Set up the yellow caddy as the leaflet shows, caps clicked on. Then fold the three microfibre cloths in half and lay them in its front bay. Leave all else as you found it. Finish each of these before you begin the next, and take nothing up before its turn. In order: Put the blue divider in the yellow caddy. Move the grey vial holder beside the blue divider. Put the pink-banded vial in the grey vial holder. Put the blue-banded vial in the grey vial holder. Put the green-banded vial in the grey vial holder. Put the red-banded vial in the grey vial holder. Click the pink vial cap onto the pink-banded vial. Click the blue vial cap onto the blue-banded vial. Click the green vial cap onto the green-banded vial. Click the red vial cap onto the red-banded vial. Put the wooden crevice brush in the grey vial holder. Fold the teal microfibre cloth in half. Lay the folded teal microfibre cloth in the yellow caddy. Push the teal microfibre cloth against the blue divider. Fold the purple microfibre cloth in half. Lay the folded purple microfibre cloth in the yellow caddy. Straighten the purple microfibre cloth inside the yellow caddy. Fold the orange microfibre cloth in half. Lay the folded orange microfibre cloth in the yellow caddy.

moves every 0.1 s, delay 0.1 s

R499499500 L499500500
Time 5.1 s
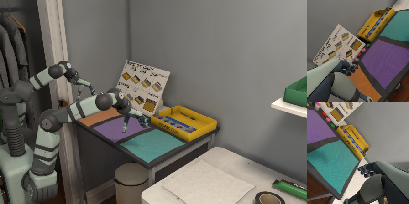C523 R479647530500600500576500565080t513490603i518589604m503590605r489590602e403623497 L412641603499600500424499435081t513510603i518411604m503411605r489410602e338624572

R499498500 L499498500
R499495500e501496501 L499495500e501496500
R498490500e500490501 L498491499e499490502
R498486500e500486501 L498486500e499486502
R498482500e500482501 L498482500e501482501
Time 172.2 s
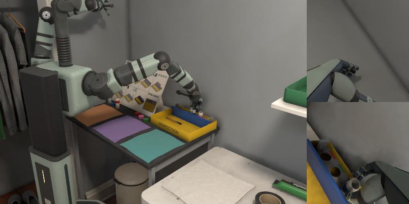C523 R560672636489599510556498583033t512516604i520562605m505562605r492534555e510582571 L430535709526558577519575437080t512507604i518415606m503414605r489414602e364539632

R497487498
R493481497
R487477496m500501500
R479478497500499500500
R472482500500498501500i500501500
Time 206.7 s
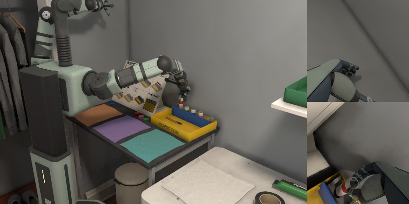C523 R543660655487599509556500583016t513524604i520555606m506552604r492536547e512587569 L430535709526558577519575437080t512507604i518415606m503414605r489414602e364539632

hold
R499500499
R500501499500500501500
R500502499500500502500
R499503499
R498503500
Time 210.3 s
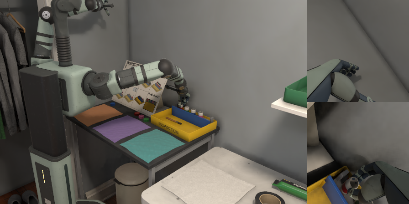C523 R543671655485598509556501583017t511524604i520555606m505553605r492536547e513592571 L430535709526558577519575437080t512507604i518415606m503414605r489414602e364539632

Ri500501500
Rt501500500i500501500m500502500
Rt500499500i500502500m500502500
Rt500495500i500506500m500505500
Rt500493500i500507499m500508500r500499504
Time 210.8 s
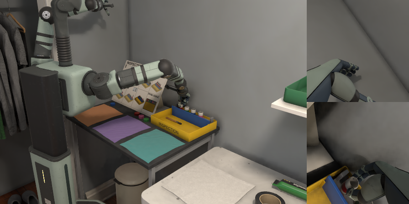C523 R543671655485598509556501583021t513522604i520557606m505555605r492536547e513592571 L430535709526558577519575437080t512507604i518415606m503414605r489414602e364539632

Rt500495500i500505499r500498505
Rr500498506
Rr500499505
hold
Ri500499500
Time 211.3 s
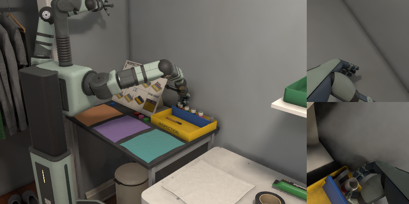C523 R543671655485598509556501583033t512516604i520563605m505562605r492533554e513592571 L430535709526558577519575437080t512507604i518415606m503414605r489414602e364539632

hold
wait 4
R498494499
R497488499
R494481497
R489478495t500499500i500501500m501501500
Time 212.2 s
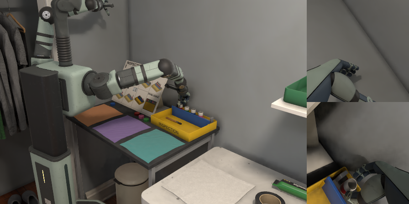C523 R543669655485598510556501583033t512516604i520562605m505562605r492534555e513590570 L430535709526558577519575437080t512507604i518415606m503414605r489414602e364539632

R482479491499500498500
R475483487498501497500t500498500i500502500m500502500
R470489484497502495500
R468495482497503493500t500498500i500502500m500502500
R466498482497504493500t500497500i500502500m500502500
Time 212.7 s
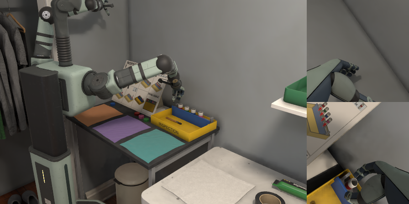C523 R533660649489599507558500582036t512515604i520564605m505564605r492534555e511584562 L430535709526558577519575437080t512507604i518415606m503414605r489414602e364539632

R466499483497504493500
R466499485497503494500t500497500i500503500m500502500e497492502
R466500487497502495500m500502500
R465502492
R464505497
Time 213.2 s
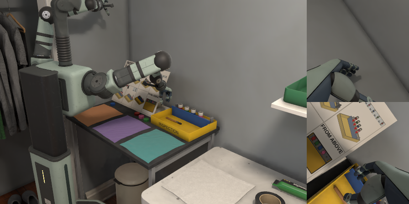C523 R515660640502600503563497578043t512511604i520567605m505567605r492534555e509579560 L430534709526558577519575437080t512507604i518415606m503414605r489414602e364538632

R463506499500500500500
R463505499
R463506500
R465507502
R468512506
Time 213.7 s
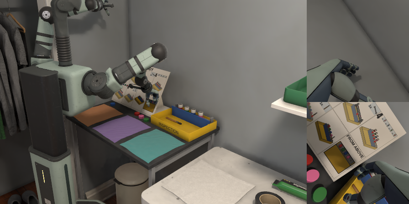C523 R496663639503600502563497578044t512511604i520568605m505568605r492534555e505572574 L430535709526558577519575437080t512507604i518415606m503414605r489414602e364538632

R473516510
R477521514e486511544
R482523516e488517540
R488524513
R493522509
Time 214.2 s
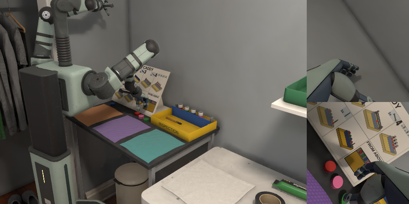C523 R482674645502600502563497577044t512511604i520568605m505568605r492534555e496574597 L430535709526558577519575437080t512507604i518415606m503414605r489414602e364539632

R497519504
R500513501
R500506500
hold
hold
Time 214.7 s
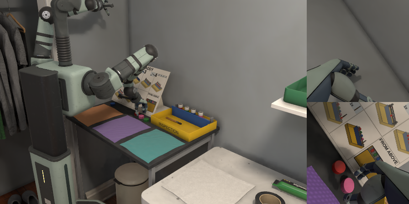C523 R481682648502600502563497577044t512511604i520568605m505568605r492534555e495581604 L430535709526558577519575437080t512507604i518415606m503414605r489414602e364538632

R499501500
R499502500
R499503500
R500504500t501500500i500499500
R500505500
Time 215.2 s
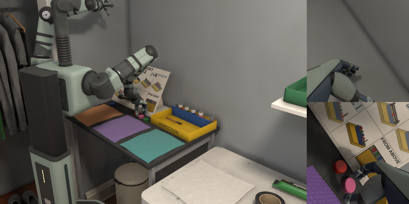C523 R481684648502600502563497577044t512511604i520568605m505568605r492534555e495582605 L430535709526558577519575437080t512507604i518415606m503414605r489414602e364539632

R499506500t500501500
R499506500m500499500
R499505499
R499503499
R499502499
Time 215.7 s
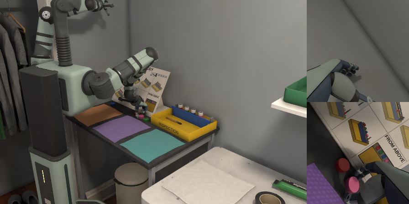C523 R481687648502600502563497577042t512512604i520567605m505567605r492534555e496585606 L430535709526558577519575437080t512507604i518415606m503414605r489414602e364539632

hold
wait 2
Rt500503500i500497500m500497500
Rt500505500i500496500m500495500
Ri500496500
Rt500501500i500498500m500499500
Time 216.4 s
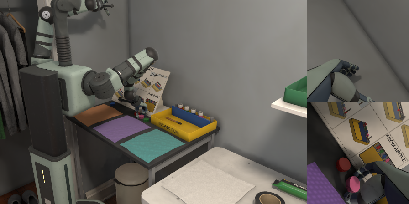C523 R481687648502600502563497577036t512515604i520564605m505563605r492534555e496585607 L430535709526558577519575437080t512507604i518415606m503414605r489414602e364539632

Rt500504500i500498500m500499500
Rt500500501i500500501
Rt500501500
Rt501507499i500496500m500496499r500500499
Rt500501500i500498500m500499500r500500501
Rt500501500i500495499
Rt500502500i500498500m500499500
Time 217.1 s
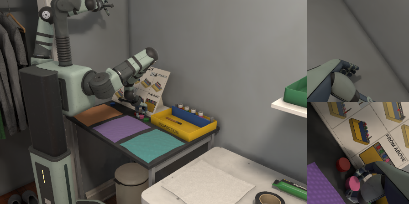C523 R481687648502600502563497577029t513519604i520561606m505561605r492534555e496585607 L430535709526558577519575437080t512507604i518415606m503414605r489414602e364539632

Rt501510498i500495499m500496499r500500498
Rt501516496i499494498m500494498
Rt501512498i499495499m500495499
Rt501511498i499494499m500494499r500500497
Ri499493499
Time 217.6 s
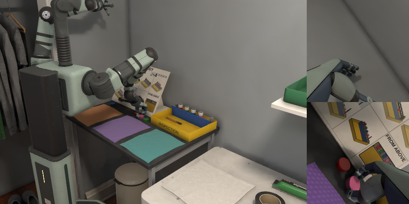C523 R481687648502600502563497577027t513520604i520560605m505560605r492534554e496585606 L430535709526558577519575437080t512507604i518415606m503414605r489414602e364539632

Rt501511497
Rt501512497r500500498
Rt501513497m500494498r500500498
Rr500500498
Rr500501498
Rt502514496r500501498
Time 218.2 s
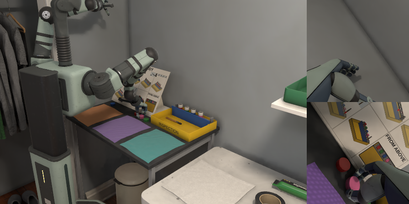C523 R481687648502600502563497577027t513520604i520560605m505560605r492534550e496585607 L430535709526558577519575437080t512507604i518415606m503414605r489414602e364539632

Ri499493498
Ri499492498r500501499
Rt501514496m500493498r500501499
hold
Rt501515496r500501499
R499497499t501516496
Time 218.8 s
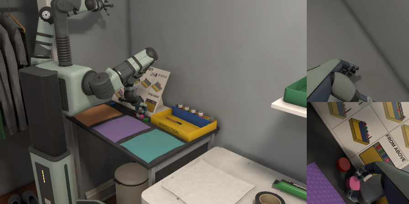C523 R481687648502600502563497577027t513520604i520560605m505560605r492536547e496585607 L430535709526558577519575437080t512507604i518415606m503414605r489414602e364539632

R498492499
R498486498i499491498
R498479497
R501474495
R504470492e505481477
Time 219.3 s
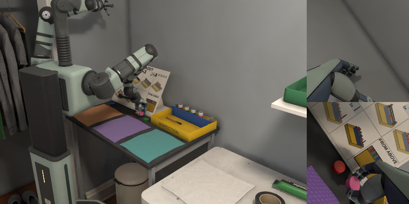C523 R481680647502600502563497578026t513520604i520559605m505560605r492536547e495581604 L430535709526558577519575437080t512507604i518415606m503414605r489414602e364539632

R508470490
R512473489
R517478489
R523485488
R527490487
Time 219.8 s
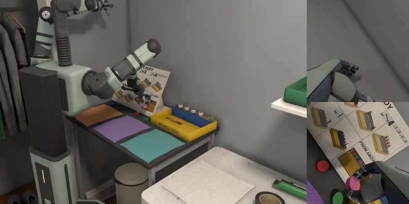C523 R488667642502600502563497578026t513520604i520559605m505560605r492536547e500571588 L430535709526558577519575437080t512507604i518415606m503414605r489414602e364538632

R528492487
R529493486
R529493486e512516458
R528493487e510519461
R528493487e506517464
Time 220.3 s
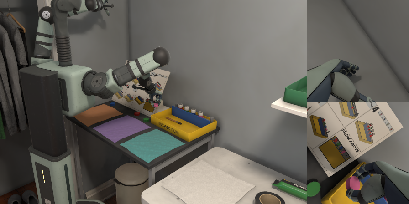C523 R505663635502600502563497578026t512520604i520559605m505560605r492536547e508576564 L430535709526558577519575437080t512507604i518415606m503414605r489414602e364539632

R529493487t503516496m500492497e503515468
R529493488e502516471
R530495490e502516477
R531497493499501500500e502514485
R531498494e501511490
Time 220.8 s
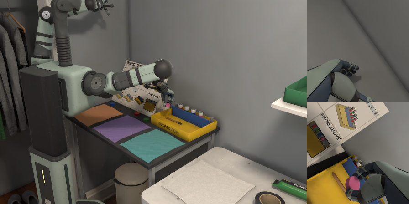C523 R522660629502600502563497578026t514520604i520559605m505559605r492536547e510586546 L430534709526558577519575437080t512507604i518415606m503414605r489414602e364539632

R531499495500501500500
R532499496
R532499495500501499500
R531499495500502499500
R532499495
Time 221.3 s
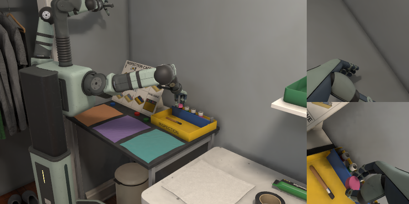C523 R540659627502600502564497577026t514520604i520559605m505559605r492536547e511590542 L430535709526558577519575437080t512507604i518415606m503414605r489414602e364539632

R532499495
R532499495500501500500
R531500496t500516495m500493498
R530501498
R527504500
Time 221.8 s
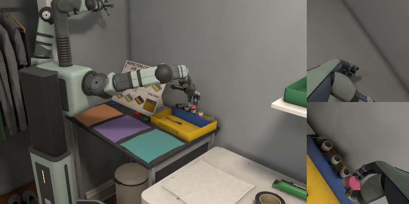C523 R559660625502600502565497576026t513520604i520559605m505559605r492536547e511590545 L430535709526558577519575437080t512507604i518415606m503414605r489414602e364539632

R523507503
R515509504
R507509502
R502506500
hold
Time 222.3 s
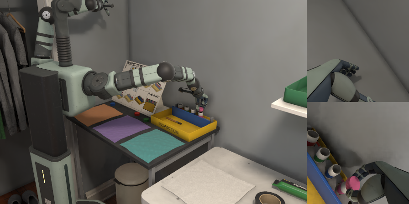C523 R568665626502600502565497576026t513520604i520559605m505560605r492536547e513591553 L430535709526558577519575437080t512507604i518415606m503414605r489414602e364539632

hold
hold
R498499500
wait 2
Rt503524493i498488497m499489496
R499500499t503526491i498486496m499488495
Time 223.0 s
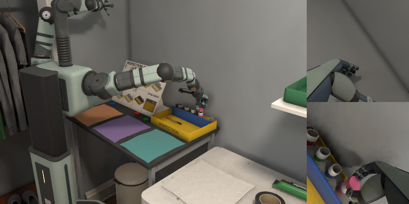C523 R568665626503600502565497576026t513520604i520559605m505560605r492536547e513591553 L430535709526558577519575437080t512507604i518415606m503414605r489414602e364539632

R499501500500500499500t503527490m500487495
R499501500i498485496
R499500500501500499500
R499500499
R499501499500500499500
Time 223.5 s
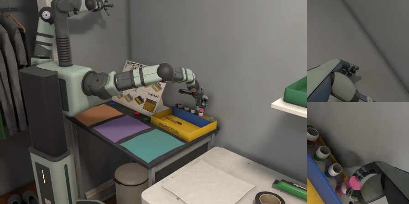C523 R568666626504600503565496575025t513521604i520559605m506559604r492536547e513592553 L430535709526558577519575437080t512507604i518415606m503414605r489414602e364539632

R499501500
R499501500
hold
R499501499
hold
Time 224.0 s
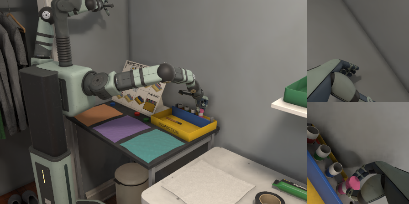C523 R569667627504600502565495576025t513521604i520559605m506559604r492536547e513592554 L430535709526558577519575437080t512507604i518415606m503414605r489414602e364539632

R498501499
R498502499
hold
R499503499
R499504500
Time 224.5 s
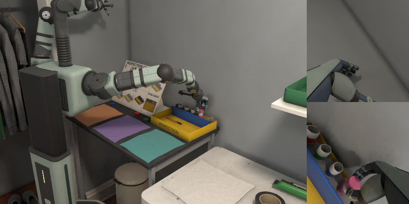C523 R569667626505600503565495575025t513521604i520559605m506559604r492536547e513592554 L430535709526558577519575437080t512507604i518415606m503414605r489414602e364539632

R499504499
R499501500
R498500499
R497500500
R498501500
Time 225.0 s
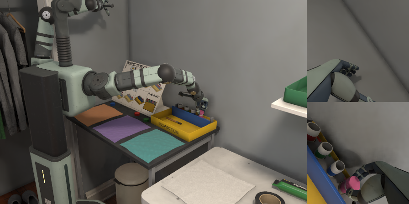C523 R569669626504600502565495575025t513521604i520559605m506559604r492536547e514593554 L430535709526558577519575437080t512507604i518415606m503414605r489414602e364539632

hold
R499502499
R499503499
R499503499
R499504499
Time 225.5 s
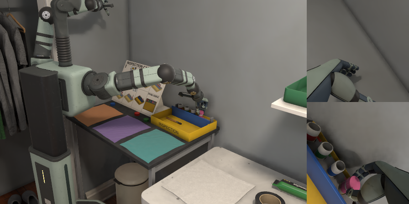C523 R569670626505600503565495575025t513521604i520559605m506559604r492536547e514593554 L430534709526558577519575437080t512507604i518415606m503414605r489414602e364539632

R498505499
R498505499
hold
hold
R499505498
